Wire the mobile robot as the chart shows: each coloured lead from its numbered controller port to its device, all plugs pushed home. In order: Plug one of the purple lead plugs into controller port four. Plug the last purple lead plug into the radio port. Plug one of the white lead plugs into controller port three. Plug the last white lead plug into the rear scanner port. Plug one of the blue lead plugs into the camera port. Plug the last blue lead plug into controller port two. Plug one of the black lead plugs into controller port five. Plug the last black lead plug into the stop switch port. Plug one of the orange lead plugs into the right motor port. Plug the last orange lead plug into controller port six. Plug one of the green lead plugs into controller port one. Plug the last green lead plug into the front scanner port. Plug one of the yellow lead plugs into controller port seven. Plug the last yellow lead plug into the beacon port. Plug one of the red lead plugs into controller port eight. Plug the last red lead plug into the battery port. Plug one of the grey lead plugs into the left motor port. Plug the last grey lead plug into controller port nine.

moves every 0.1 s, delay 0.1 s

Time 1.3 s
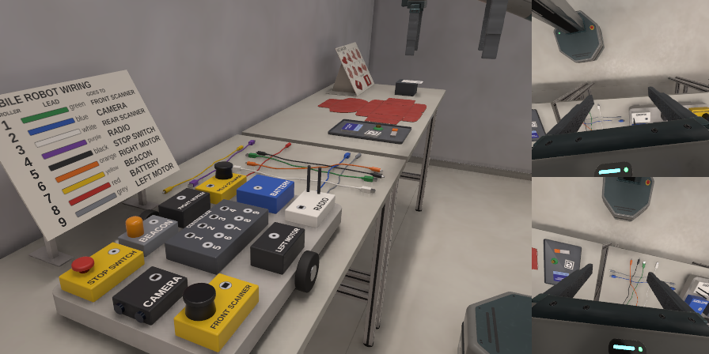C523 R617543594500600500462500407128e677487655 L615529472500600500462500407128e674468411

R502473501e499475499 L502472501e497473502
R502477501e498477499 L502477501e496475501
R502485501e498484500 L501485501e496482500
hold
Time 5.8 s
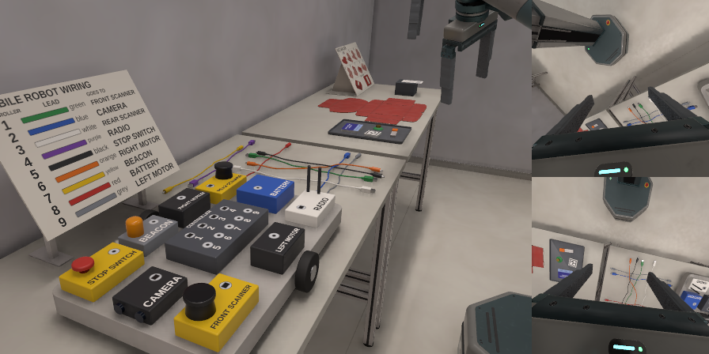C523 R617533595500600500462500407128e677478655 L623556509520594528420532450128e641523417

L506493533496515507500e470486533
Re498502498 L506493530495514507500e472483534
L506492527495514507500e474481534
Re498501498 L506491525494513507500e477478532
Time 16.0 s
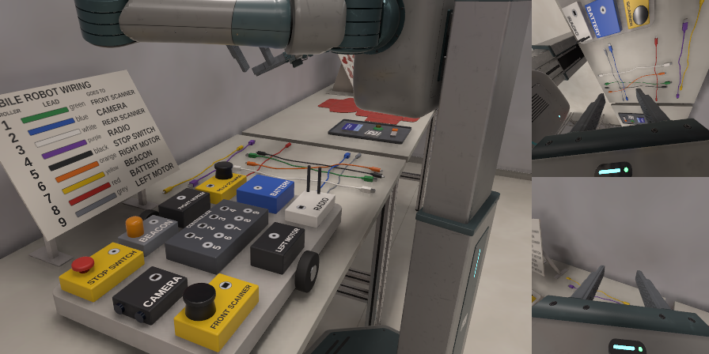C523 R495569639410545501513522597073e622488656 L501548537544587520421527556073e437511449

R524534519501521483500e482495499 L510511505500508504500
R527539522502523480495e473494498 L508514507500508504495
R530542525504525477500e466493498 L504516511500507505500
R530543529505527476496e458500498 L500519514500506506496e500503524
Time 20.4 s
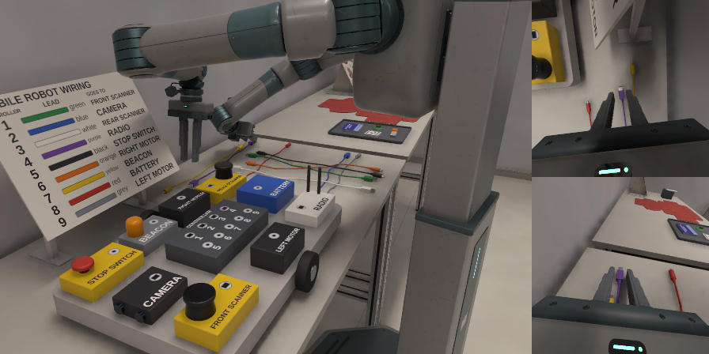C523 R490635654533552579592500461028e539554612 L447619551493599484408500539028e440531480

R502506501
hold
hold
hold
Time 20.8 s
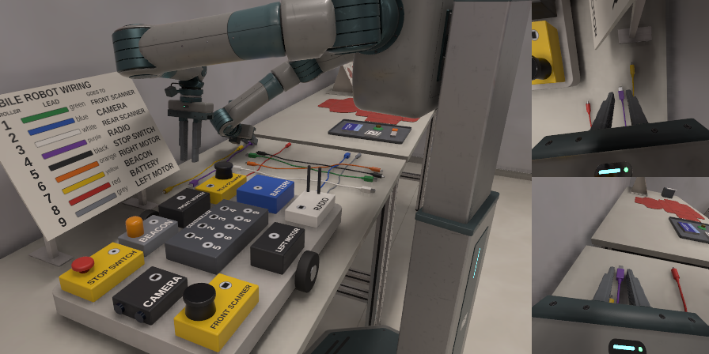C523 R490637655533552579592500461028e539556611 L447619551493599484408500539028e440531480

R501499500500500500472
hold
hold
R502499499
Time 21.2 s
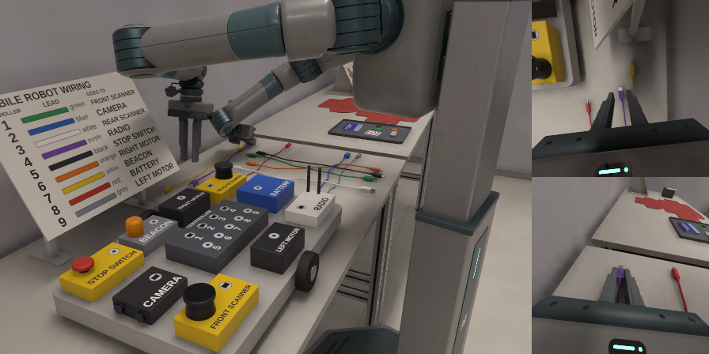C523 R490637655533552579592499461016e539556611 L447619551493599484408500539028e440531480

hold
R502498499498500501500 L502499501499500501500
R501495499496500502500 L502500502498500501500
R501492499492500504500e505484516 L503502504495500502500
R501489499488501506500 L504504506493500503500
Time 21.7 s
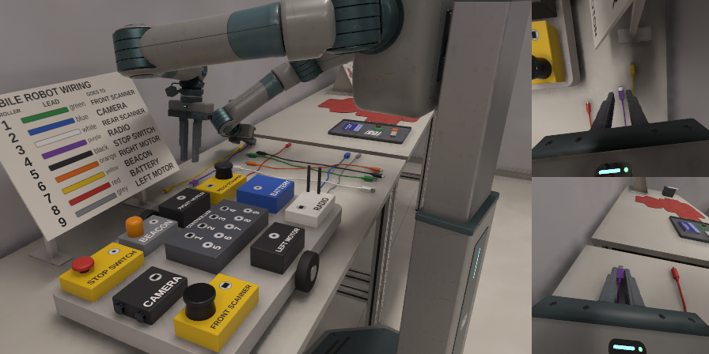C523 R490637655533554578592500462016e540553614 L447619552493598483408500539028e440531482

R501487497483501507500 L506505509491500504500
R501487496480501508500 L506506510489500505500
R500488495479500509500 L506506510487500506500
R500490495479500509500 L506507510486500507500
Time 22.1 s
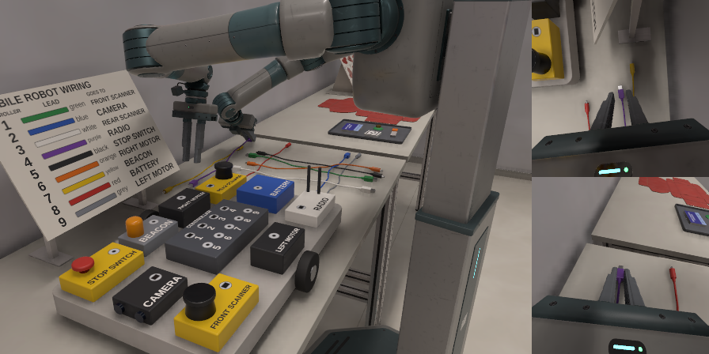C523 R490633654529568568592500461016e544547622 L448621554489596474408500539028e443532491

R499492495478500509500 L506507511485500507500
R499493494478500509500 L505507510485500507500
R498494494478500509500 L505506510485500507500
R499494494479500509500 L505506510485501507500
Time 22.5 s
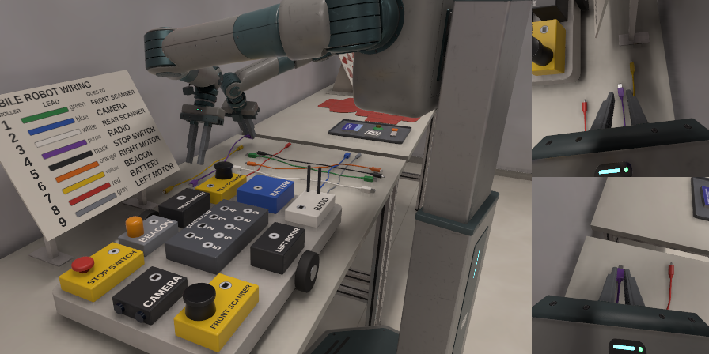C523 R489631652520587546592499461016e556541635 L450624558482588456408501539028e452535510

R498493494479500509500 L506506510485501507500
R499493494479500510500 L505507510485501507500
R498493493478500510500 L505507510485500508500
R498494493479500510500 L505507509486500507500
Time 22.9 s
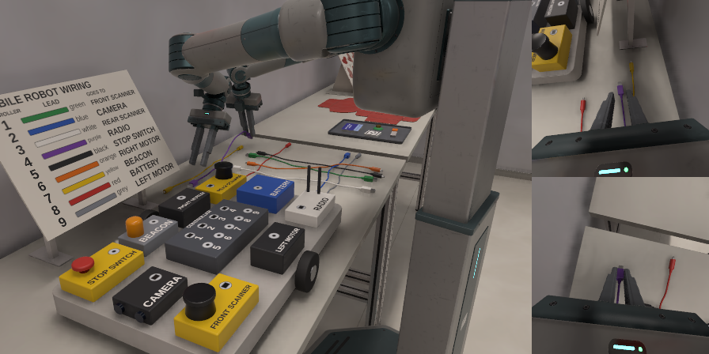C523 R488629651512596526592499461016e563540640 L451626561477579443408501539028e460539521

R498494494480500509500 L505506508487501507500
R499494495483500508500 L504504507488501506500
R499495496487500506500e508502504 L504503505491501505500
R499496496491500504500 L503501503494500503500
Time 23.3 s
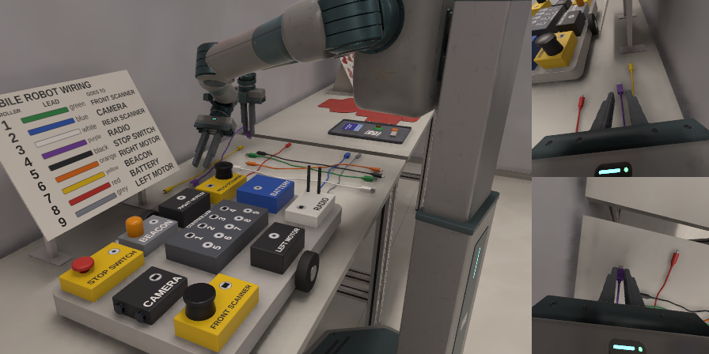C523 R488627649500600501592500462016e572542645 L452629565471565430408500539028e478547537

hold
hold
hold
hold
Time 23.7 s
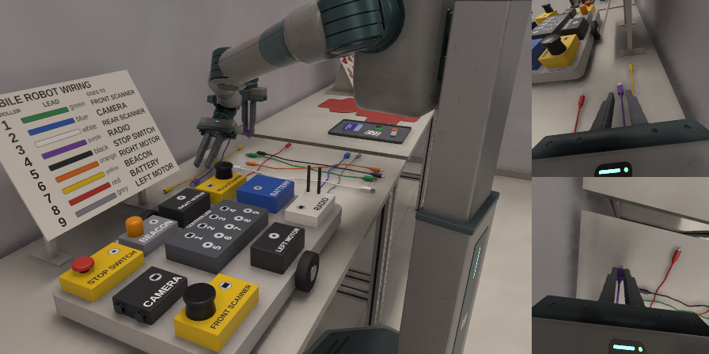C523 R487627648498600495592500462016e572542645 L453629566470562427408500539028e481549539

hold
R501499499
hold
R500499497 L500499497
L499499496
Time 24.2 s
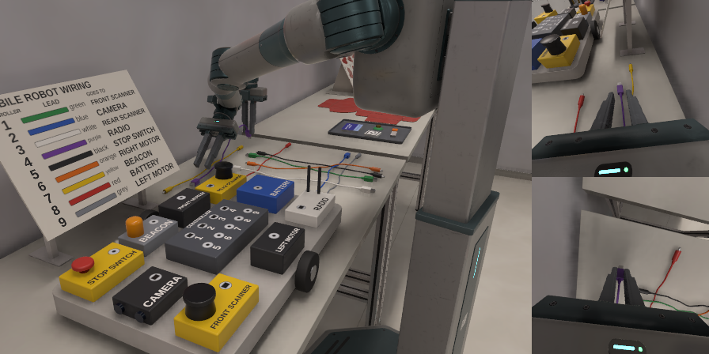C523 R487627649498600495592500462016e572542645 L453629566469562427408500539028e481549539

hold
R500499497
hold
hold
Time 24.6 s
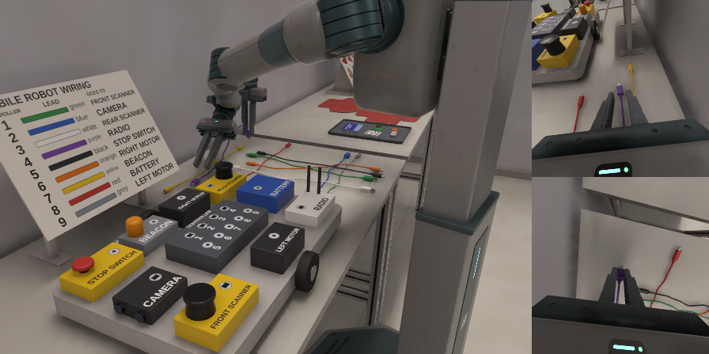C523 R487627648498600495592500462016e572542645 L453629566470562427408500539028e481549538

hold
L498502492
L496505485
L493510477500499501500
L491513474
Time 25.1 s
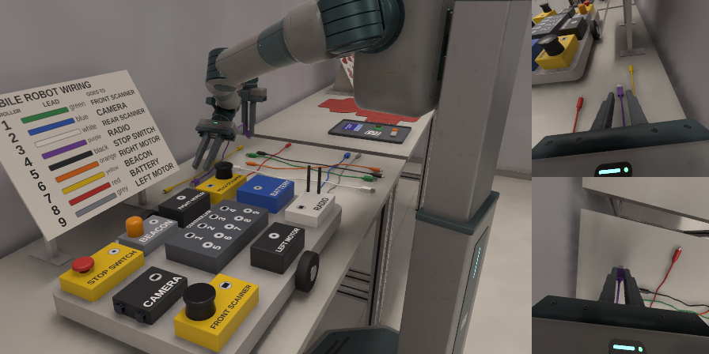C523 R487627648498600495592500462016e572542645 L451631562469561427408500539028e477549535

L492515477500498500500
L495515484e499508495
L498512491
L500508496
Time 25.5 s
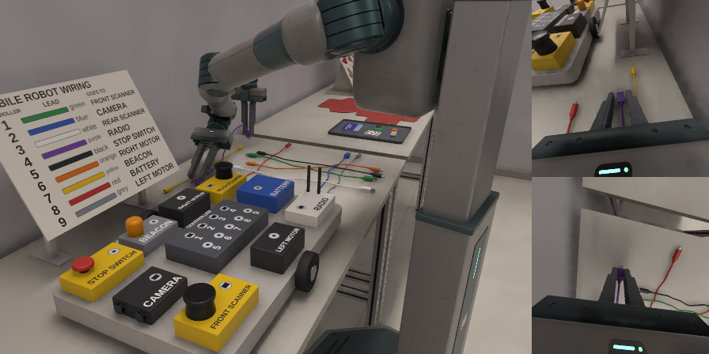C523 R487627648498600495592500462016e572542645 L449636556471561427407500537028e475551532

hold
hold
hold
L500499498500500500472
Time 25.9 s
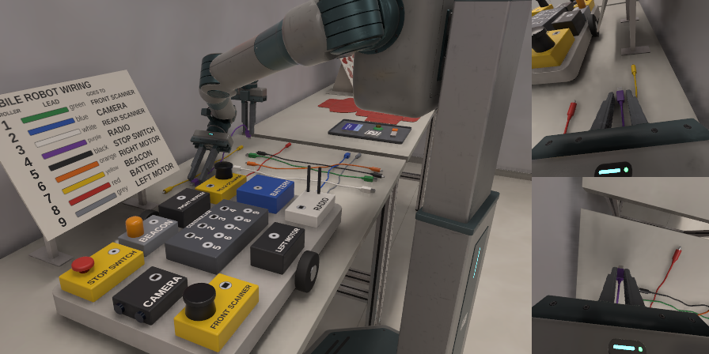C523 R487627648498600495592500462016e572542645 L449637556471561427407500537028e475552532

hold
hold
hold
hold
R500497498499500500500 L502496499502500500500
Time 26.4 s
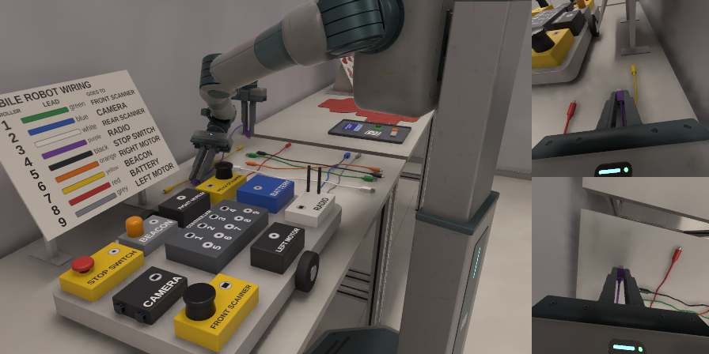C523 R487627648498600495592500462016e572542645 L449637556471561427407500537016e475552532

R500496498499499500500 L503492500504499499500
R500493496497498501500 L506484503509498497500
R501491494496496502500 L509477507513496495500
R502487492495494502500 L515471510516494494500e469463481
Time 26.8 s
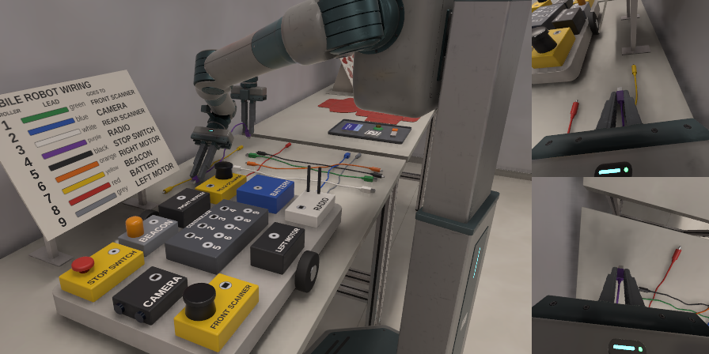C523 R487625647497600492593500463016e573542645 L450634558473568432407499536016e469547528

R502483489495492502500 L522467512518492493500e470460481
R503478486494490502500 L531466513519490493500e472463479
R504475483494489502500 L539467513520488493500e474472476
R506473482494488501500 L545468514520487494500e478480476
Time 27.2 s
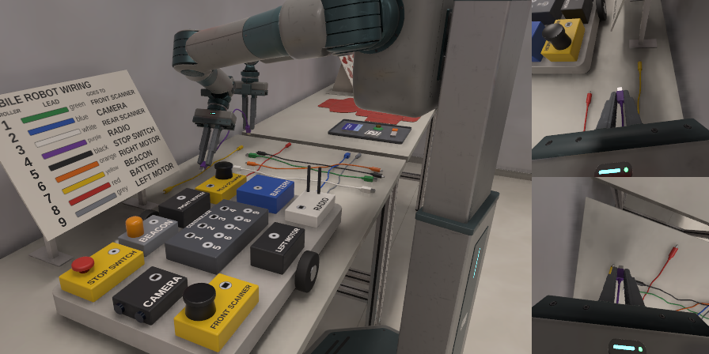C523 R488620644496599486596500472016e574540646 L458624562482581444404499528016e461537523

R506471480494488501500 L549469514520486495500e482482480
R506470480494487501500 L551470515519486495500e485487480
R506470479493487501500 L551470515519487496500e488489484
R507470480493487500500 L551471515519487497500e490490486
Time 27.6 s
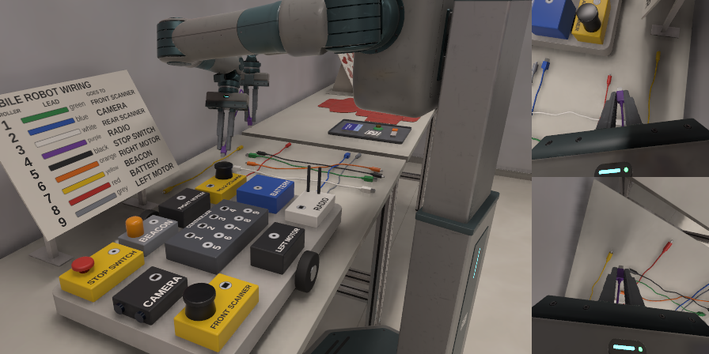C523 R490611638497598479599500486016e577537648 L473614567494592462401498513016e454529515

R507471480493487500500 L551472515520487498500
R506473481494487500500 L550473515520487498500
R506476481494487500500 L548475515520487499500
R505480481494488500500 L545478514520488500500
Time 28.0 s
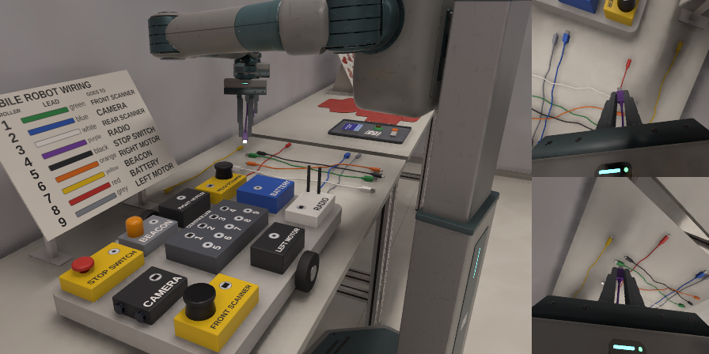C523 R492602632500596472600500501016e577534649 L490605573499599484400498498016e450526510

R505484482494488499500 L543482515521488501500
R505486482493489499500 L542483515521489502500
R505487483493489499500 L542484515521489502500
R504487482493489499500 L542484515520489503500
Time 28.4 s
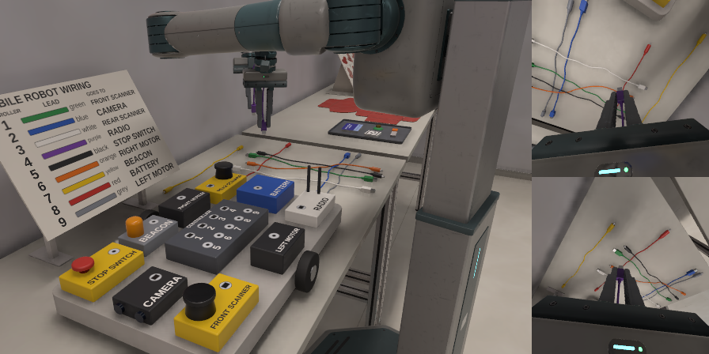C523 R493597626506593465599500515016e575533648 L504599578497600508401498484016e450525509

R505487483494488498500 L542485515520489503500
R504487483494488498500 L541485514520489505500
R505487483494488498500 L541485514520489505500
R505488483494489498500 L540484514520489506500
